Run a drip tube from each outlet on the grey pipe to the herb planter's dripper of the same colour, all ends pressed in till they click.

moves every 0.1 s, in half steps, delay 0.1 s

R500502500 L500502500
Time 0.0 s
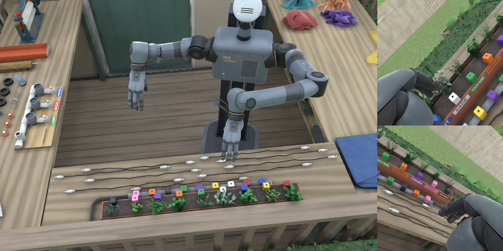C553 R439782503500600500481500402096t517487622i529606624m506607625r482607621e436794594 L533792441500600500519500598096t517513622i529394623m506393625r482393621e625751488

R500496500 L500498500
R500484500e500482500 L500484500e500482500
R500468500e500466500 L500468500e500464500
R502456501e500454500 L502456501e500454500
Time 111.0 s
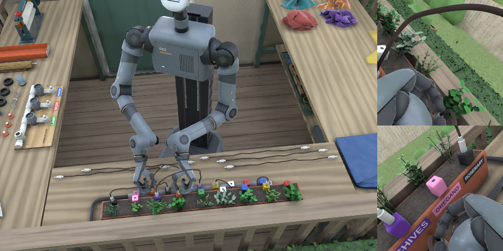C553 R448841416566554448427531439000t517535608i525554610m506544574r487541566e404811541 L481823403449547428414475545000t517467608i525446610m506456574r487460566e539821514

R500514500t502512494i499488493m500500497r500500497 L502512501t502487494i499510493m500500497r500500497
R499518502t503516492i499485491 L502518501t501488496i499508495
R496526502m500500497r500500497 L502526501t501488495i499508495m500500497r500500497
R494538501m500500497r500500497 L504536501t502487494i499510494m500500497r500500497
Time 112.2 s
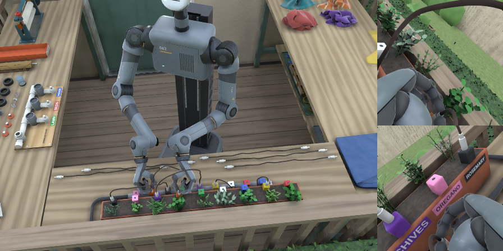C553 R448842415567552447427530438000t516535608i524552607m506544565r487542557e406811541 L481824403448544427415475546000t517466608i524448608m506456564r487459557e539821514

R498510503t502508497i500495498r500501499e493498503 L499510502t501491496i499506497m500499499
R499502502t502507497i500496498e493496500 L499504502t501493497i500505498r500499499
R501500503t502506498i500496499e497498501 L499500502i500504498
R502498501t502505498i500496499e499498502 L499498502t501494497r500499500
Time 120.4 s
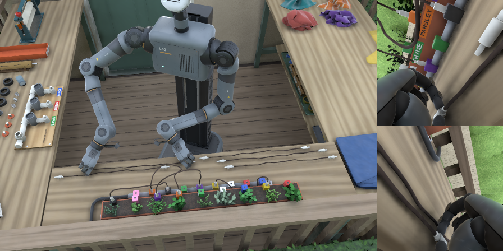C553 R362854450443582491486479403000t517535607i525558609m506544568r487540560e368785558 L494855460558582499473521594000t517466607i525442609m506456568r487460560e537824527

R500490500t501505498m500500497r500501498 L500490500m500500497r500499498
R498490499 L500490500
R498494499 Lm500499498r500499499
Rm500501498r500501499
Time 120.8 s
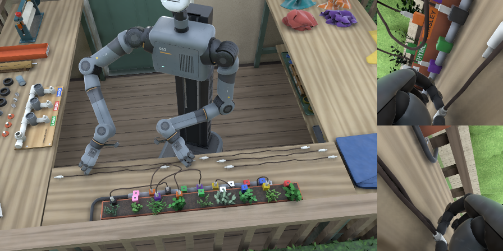C553 R362852450443582491486479403000t517535607i525558609m506544565r487541558e368784559 L494853460558582499473521594000t517466607i525442609m506456565r487459558e537824527

Lm500499498r500499499
hold
R500496500499502497500t501506498i499493497r500501499 L500498500t501494498i500506497r500499499
R500478500494508484500t501507497i499492496e490482505 L498486499t501493497i499508495
R500454500489514473500 L498472499498498503500
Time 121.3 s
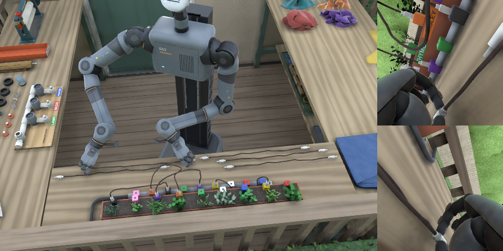C553 R362851450445583491484479403000t517535607i525558609m506545563r486543557e368784559 L494852460558582499473521594000t517466607i525442609m506455563r486458557e537824527

R506436502487516468500t502509496i499490494 L502462501490492512500t501492497i499509495
R518428505487516465500t502508497i499491495 L508456503484486521500t502492497
R539426506487514465500 L509448504479484525500
R558432507487514468500e490476512 L508442503478484526500
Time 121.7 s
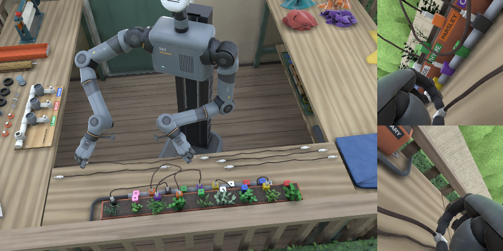C553 R366837451465593487468475408000t516535607i525558609m506545563r486543556e364778563 L494843460549587495464525590000t516465607i525443609m506455563r486457556e537825528

R571448508487516468500e495488508 L506440502479482525500
R578462508489516466500e499502504 L508438503479482525500e487502516
R587476509489516466500t503510496i499489493e506516502 L511436502479482525500e484502521
R592484510486516467500t503508497i499491495e510526499 L512436503479484525500t502491497i499510494e485502519
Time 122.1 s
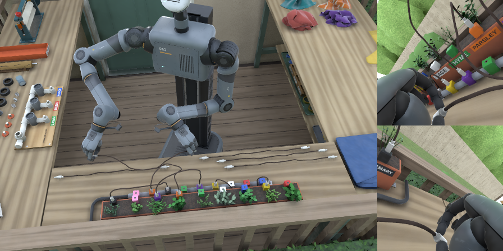C553 R382826452487597481452477415000t516536607i525558609m506545563r486543556e363775565 L495830460532594486448530580000t516465607i525443609m506455563r486457556e537825531

R593488511486516467500 L514436504479484525500t502492497i499509495e486502515
R591488511489514466500i499490494 L516438501479484525500t503492497i499510494e485500509
R591488511489514466500i499491494 L519442489479482525500t503493497i499509494
R592490510487514468500 L521448475479482525500
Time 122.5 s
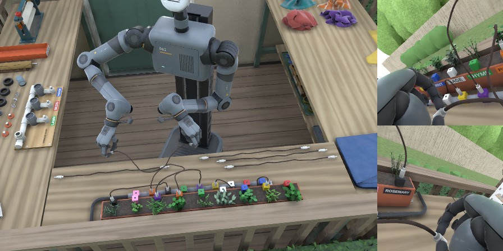C553 R402823455509595471438483424000t516536607i525558610m506545563r486543556e365782565 L498816460517595474433530568000t516465607i525443609m506455563r486457556e534825535

R592490510486516467500 L518460462479482525500
R592488510486516467500e531548489 L516470450479484525500
R593490508489514466500e536548485 L514482442479484525500
R593490501489514466500e544550481 L513488439478482526500t502492497i499510494
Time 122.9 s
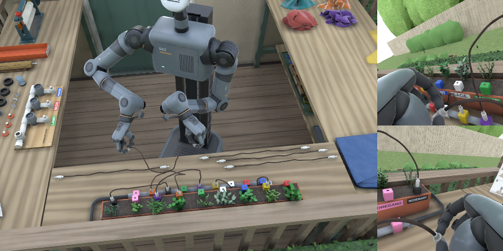C553 R422820456527587460426492433000t516536607i525558610m506545563r486543556e371792563 L501807450503592462420525554000t516465607i525443609m506455563r486457556e530825532

R593490489486514467500e552552474 L512496438478482526500t503490496i499512493
R587492476486514467500e558550466 L512500438479484525500t503488494i499513491
R578494458487514468500i499490494e561544458 L510504437479484525500t504486494i499515490
R570496440489516466500i499491494e561536454 L507508438478484526500t504484492i499516488e509498475
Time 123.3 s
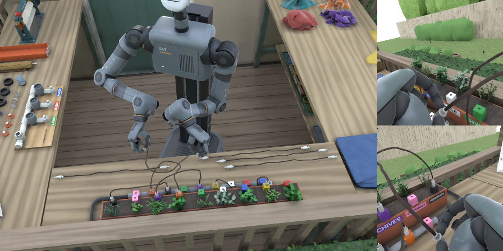C553 R442817452543574448419506441000t516536607i525558610m506545563r486543556e382803558 L503806436492585448410516539000t516465607i525443609m506455563r486457556e527824529

R555502426487516465500e560526456 L507514438476484525500t505483491i499518487e521496471
R541510419486514470500t503509496i499489493e555520459 L509520442479484525500e527498473
R532528421492508483500t504511495i499487492e547510457 L508528451478482526500e529498478
R526548434t504513494i499486490e538502460 L506534458478482526500e530498486
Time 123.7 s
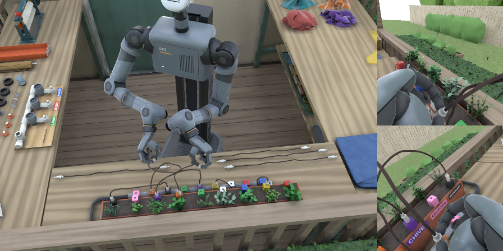C553 R453817436552558437416520449000t516536607i525558610m506545563r486543556e395810548 L505809423485573434403503526000t516465607i525443609m506455563r486457556e530823523

R518566457t504515493i499484489e528504480 L504538469479484525500t505485492i499516488e529500495
R509574479t505517492i499483488e520510499 L504540479479484525500t504489495i499513491e529500500
R502570497t505517491i499482487e511512512 L502536489478484526500t503493498i499509494r500499499e529500502
R499560504t505515492i499483488e507510514 L501532496482484524500e528500501
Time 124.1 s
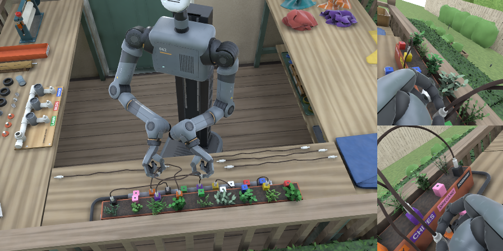C553 R457831428552558437416521450000t516536607i525558610m506545563r486543556e402811543 L506816416482558421402488514000t516465607i525443609m506455563r486457556e537823522

R498544506t503512494i499487492m500500499e501508513 L499526497488490514500t502492497i499509495e521498497
R498532506t502508497i499490495r500500499 L499520497e517498496
R498518503 L501512498e509498497
hold
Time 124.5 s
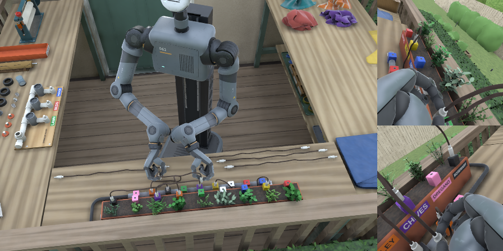C553 R457839429552558437416520449000t516536607i525558610m506545562r486543556e403813545 L505820415482550416402480509000t516465607i525443610m506455563r486456556e542823522

Rt503509496i499490494m500500501r500500501
hold
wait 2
L499502490502500501500
L498502482502500504500
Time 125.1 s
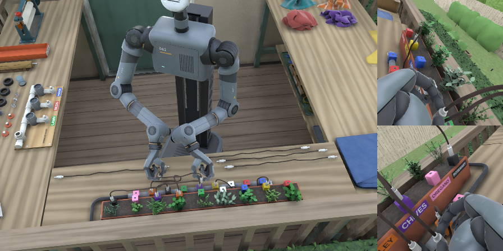C553 R457839429552558437416520450000t516536607i525557610m506545563r486543557e403813546 L506821415482551416402480509000t516465607i525443610m506455563r486456556e542823521

L498502475
L496502473501500503500
L498504475499500504500
L498504477499500504500
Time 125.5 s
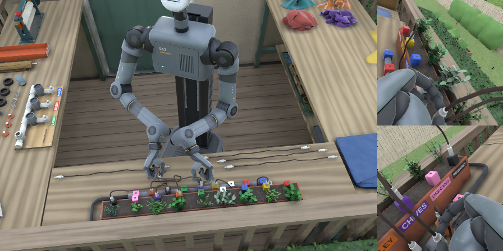C553 R457839429552558437416520450000t516536607i525557610m506545563r486543557e403813546 L505821410481551416403478509000t516465607i525443610m506455563r486456556e540822518

L499508483502500504500
L499510487
L500508493501502503500
hold
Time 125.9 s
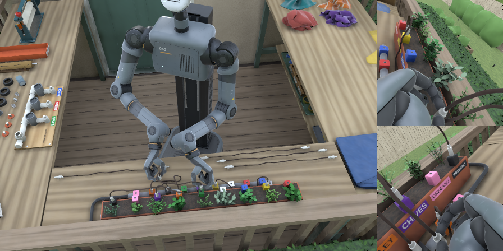C553 R457839429552558437416520449000t516536607i525557610m506545563r486543557e403813546 L505822406480552417403475508000t516465607i525443610m506455563r486456556e538821516

L500502500500500500500
hold
hold
L500502500
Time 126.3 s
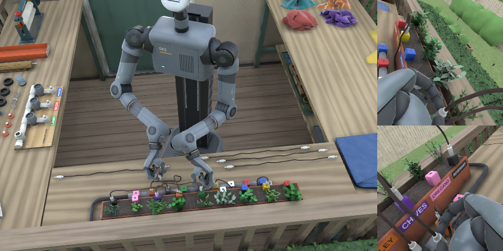C553 R457839429552558437416520449000t516536607i525557610m506545563r486543557e403813546 L505822406479551417404475509000t516465607i525443610m506455563r486456556e539821516

hold
L503506499
hold
L500508500
L500510500
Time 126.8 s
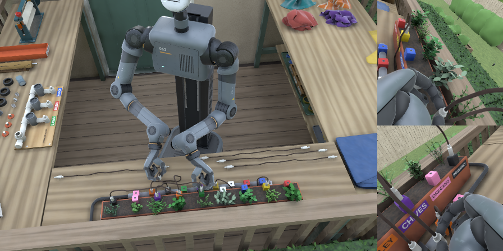C553 R457839429552558437416520449000t516536607i525557610m506545563r486543557e403813546 L505823406479551417404475509000t516465607i525443610m506455563r486456556e539821516

L500512500
L499516502
L501518503
L502514501
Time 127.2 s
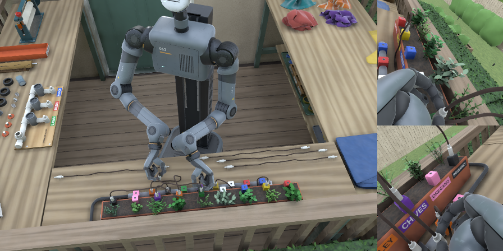C553 R457839429552558437416520449000t516536607i525557610m506545563r486543557e403813546 L505825406479551417404475509000t516465607i525443610m506455563r486456556e539822517

hold
hold
hold
hold
L500504500t502493497i499508495m500500501r500501502
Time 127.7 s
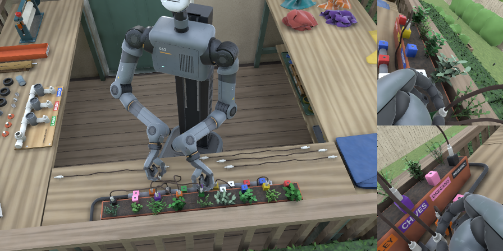C553 R457839429552558437416520449000t516536607i525557610m506545563r486543557e403813546 L505826406479551417404475509000t516465607i525443610m506455563r486456556e539822517

Lt502498499i500503497m500501505r500501505
Lt501504500i500496499m500503508r500503509
L500504500t501506500i501494499m500500507r500501507
L500500500501500503500i501494500m500500506r500501505e505498496
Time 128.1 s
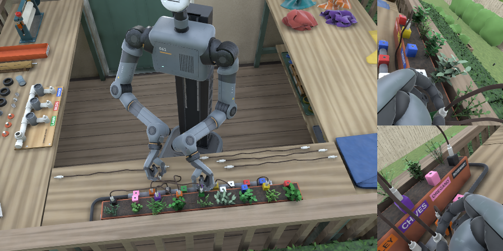C553 R457839429552558437416520449000t516536607i525557610m506545563r486543557e403813546 L505827406479551417404475509000t517466607i525442609m506456568r487458561e539822517

L500494500502500504500t500504501m500499505r500501503
L500484500505500508500t500501500i500499500
L500482500506500509500
L498488499
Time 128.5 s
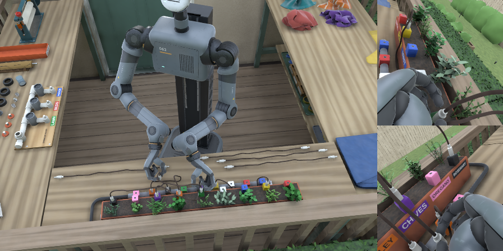C553 R457839429552558437416520449000t516536607i525557610m506545563r486543557e403813546 L505825406477552418404472508008t517471607i525436609m506456575r487460566e539822517

L498496499
hold
hold
hold
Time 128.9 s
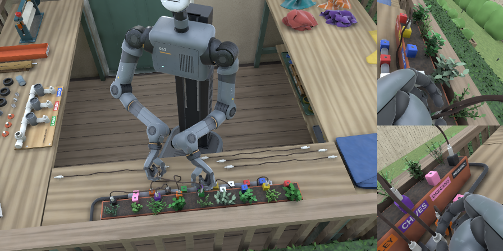C553 R457839429552558437416520449000t516536607i525557610m506545563r486543557e403813546 L505823406476553419405469508008t517471607i525436609m506456575r487460566e538821516

hold
hold
hold
hold
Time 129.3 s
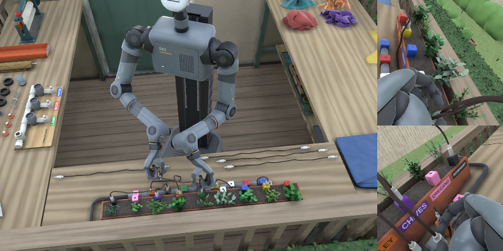C553 R457839429552558437416520449000t516536607i525557610m506545563r486543557e403813546 L505823406476553419405469508008t517471607i525436609m506456575r487460566e538821516

hold
hold
L500500500t500499500i500501500
L501498498502500501500t500495500i500505500
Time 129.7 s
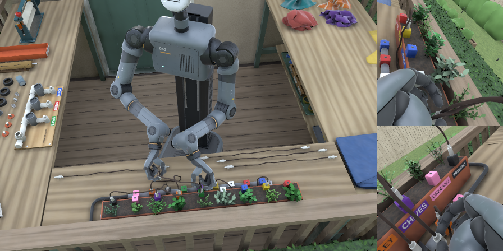C553 R457839429552558437416520449000t516536607i525557610m506545563r486543557e403813546 L505823406476553419405470508008t517471607i525436609m506456575r487460566e538821516

L501500498
L500504500i500505500
Li499505500
Lt500498500i499505500
